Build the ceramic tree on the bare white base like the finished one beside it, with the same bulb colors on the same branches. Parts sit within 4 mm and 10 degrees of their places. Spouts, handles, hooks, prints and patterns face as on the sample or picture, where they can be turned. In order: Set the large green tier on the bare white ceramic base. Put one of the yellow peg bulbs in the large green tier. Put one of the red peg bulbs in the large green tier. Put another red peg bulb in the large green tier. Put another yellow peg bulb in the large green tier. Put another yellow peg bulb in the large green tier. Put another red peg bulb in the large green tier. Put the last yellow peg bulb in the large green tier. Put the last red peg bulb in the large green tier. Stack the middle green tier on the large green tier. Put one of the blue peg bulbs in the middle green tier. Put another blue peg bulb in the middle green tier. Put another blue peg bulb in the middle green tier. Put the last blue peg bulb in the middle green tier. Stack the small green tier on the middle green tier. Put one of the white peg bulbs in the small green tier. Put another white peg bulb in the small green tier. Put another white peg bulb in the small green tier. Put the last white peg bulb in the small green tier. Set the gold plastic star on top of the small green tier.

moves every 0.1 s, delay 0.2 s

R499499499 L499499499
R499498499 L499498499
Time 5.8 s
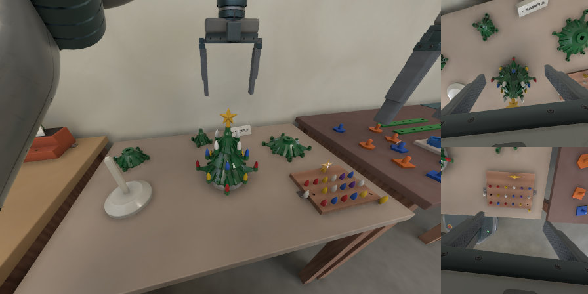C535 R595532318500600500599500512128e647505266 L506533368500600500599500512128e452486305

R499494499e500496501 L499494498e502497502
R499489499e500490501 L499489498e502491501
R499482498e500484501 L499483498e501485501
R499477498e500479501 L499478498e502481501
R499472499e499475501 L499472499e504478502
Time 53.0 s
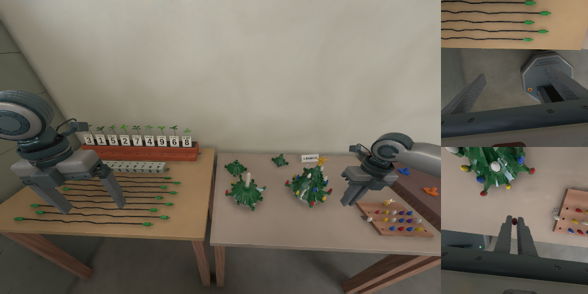C535 R616627338501600500600499496011e661554269 L413593310500600500599500512128e346515260

R435487521
R436492524
R439499529
R441506533e460484560
R443510537e456488559
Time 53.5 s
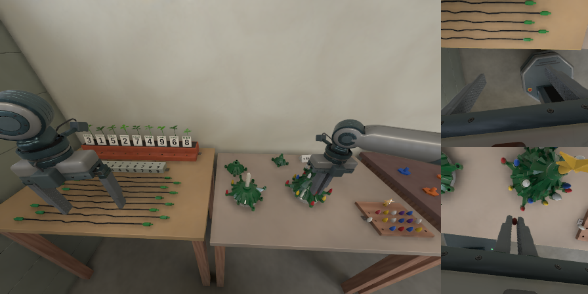C535 R589622347501600500600499496011e650543294 L413593310500600500599500512128e346515259

R443512538e454492556
R444512538e451495553
R444512538e448497550
R444512538
R444512539
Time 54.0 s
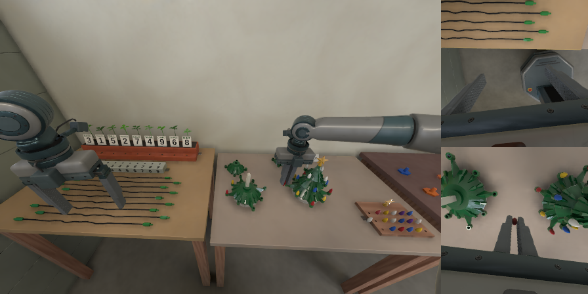C535 R565627363501600499600499496011e630539318 L413593310500600500599500512128e346515259

R445512538
R445512538
R446512538
R450511535e444511528
R458508529e451509522
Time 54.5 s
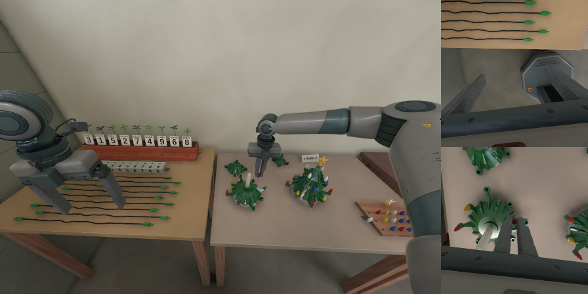C535 R541632380501600499600499496011e606542335 L413593310500600500599500512128e346515259

R471505520e465505514
R485502511e480505508
hold
hold
hold
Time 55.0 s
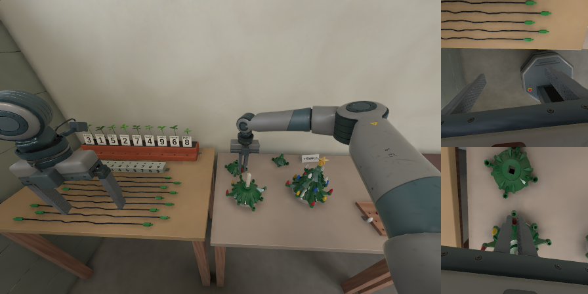C535 R527636390501600499600499496011e592545341 L414593309500600500599500512128e346515259

hold
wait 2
R502499499
R503500499
hold
hold
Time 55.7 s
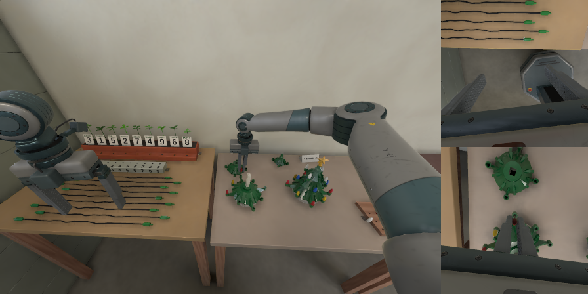C535 R527636390500600500600500496011e592545341 L413593309500600500599500512128e346515259

hold
R500505498
R500512498
R500518498
R500518499
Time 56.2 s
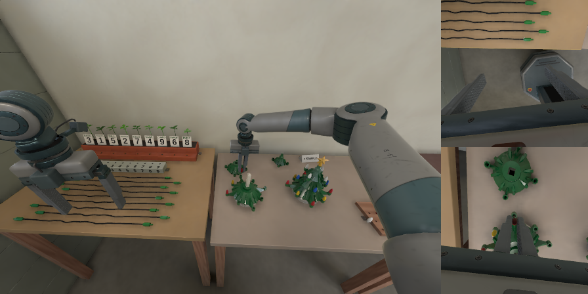C535 R527638390500600500600500496011e593546341 L413593309500600500599500512128e346515259

R500514499
R500510499
R501506499
hold
R501501499
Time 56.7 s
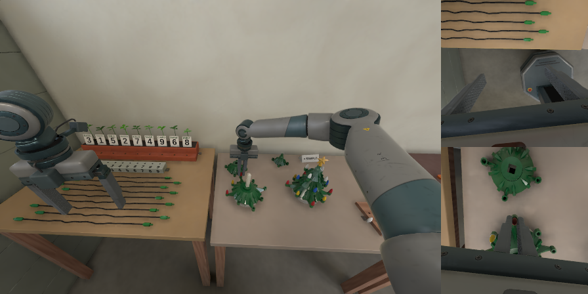C535 R527644390500600500600500496011e592550341 L413593309500600500599500512128e346515259

hold
hold
R500499499500500500510
hold
hold
hold
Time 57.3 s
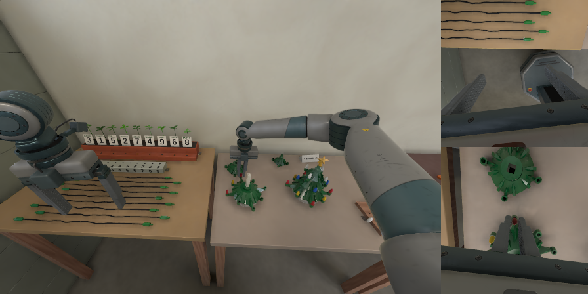C535 R527644390500600500600500496021e592550341 L413593309500600500599500512128e346515259

R501492499
R501480499
R508468495e509481495
R520461488e522475489
R535462479
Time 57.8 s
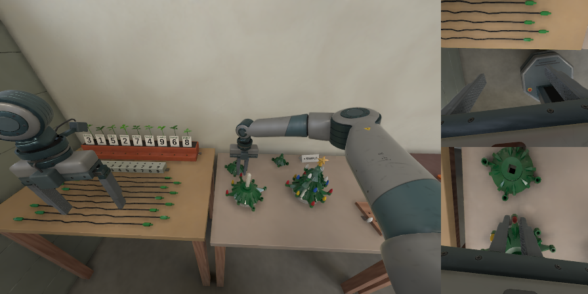C535 R527639389500600500600500496021e593547341 L413593309500600500599500512128e346515259

R546466472
R553472468
R556476466
R557480465e554491464
R558481465e552492461
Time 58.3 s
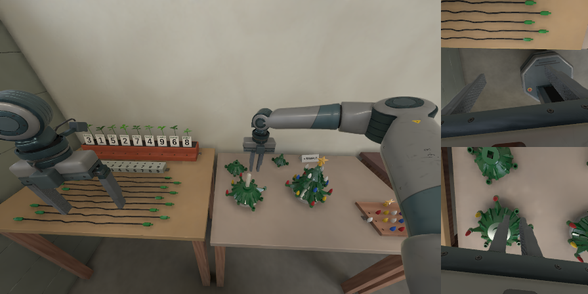C535 R545625379500600501600500496021e613539330 L413593309500600500599500512128e346515259

R558483465
R559484464
R559485464
R559486464
R559487465e543508448
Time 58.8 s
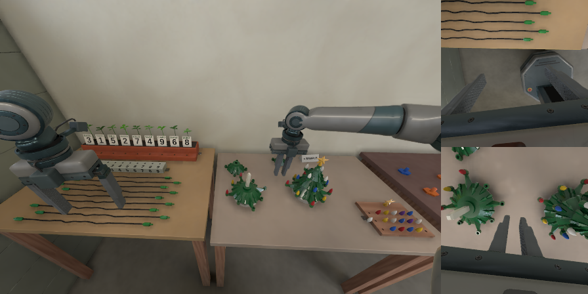C535 R570618364500600500600500496021e636537311 L413593310500600500599500512128e346515259

R559488465e540510446
R560491467
R562497471
R564504476
R566509481
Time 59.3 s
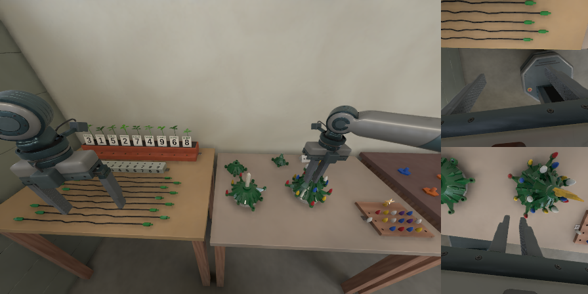C535 R595614350500600500600500496021e653543287 L413593310500600500599500512128e346515259

R566512483
R565514484
R565516484
R565517484
R565518484
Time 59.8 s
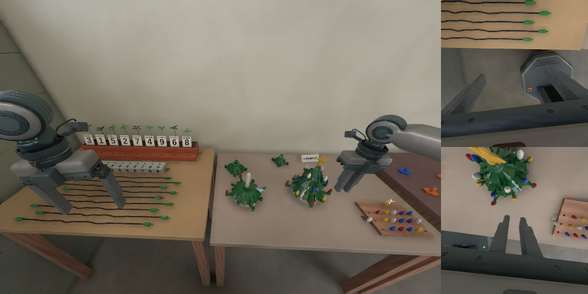C535 R623620343499600500600501496021e661554267 L413593310500600500599500512128e345515259

R564519485
R564521485
R563524485e502514475
R561528485e502513478
R558532486e501511484
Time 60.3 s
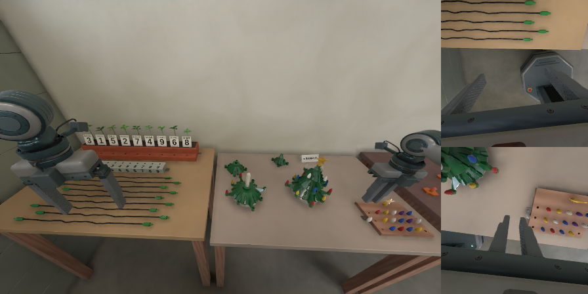C535 R651629337499600500600501496021e664560253 L413593310500600500599500512128e345515260

R550538487e500508490
R538544490
R524544494
R511537497
R504524499
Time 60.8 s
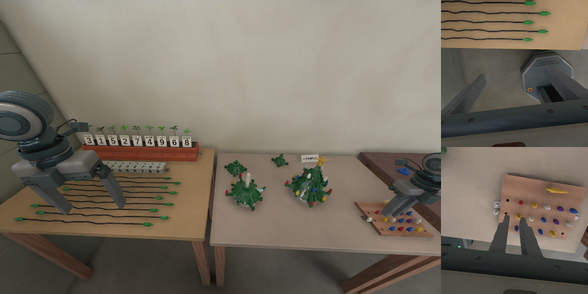C535 R670646332499600499600501496021e664564249 L413593310500600500599500512128e345516260

R500512499
hold
hold
hold
hold
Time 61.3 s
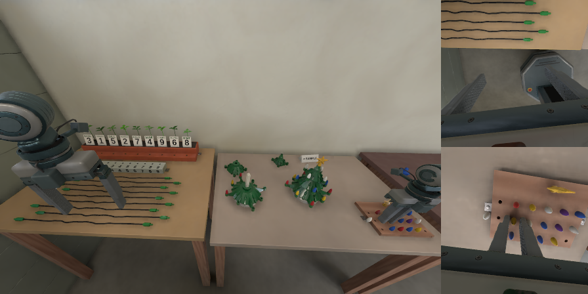C535 R671653332500600500600500496021e664564250 L413593310500600500599500512128e345516260

hold
R498498500
R498497500
hold
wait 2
R499499499500500500489
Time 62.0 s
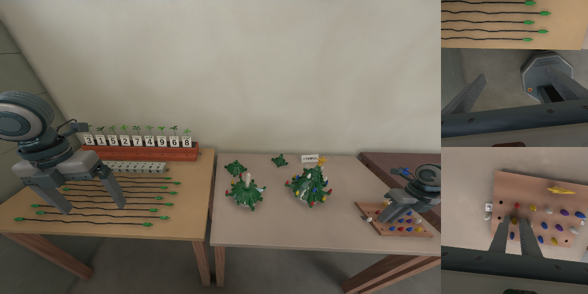C535 R671653332500600500600500496021e664564250 L413593310500600500599500512128e345515260

hold
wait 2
R499497499
R498488499
R495476500
R482468501500501500500
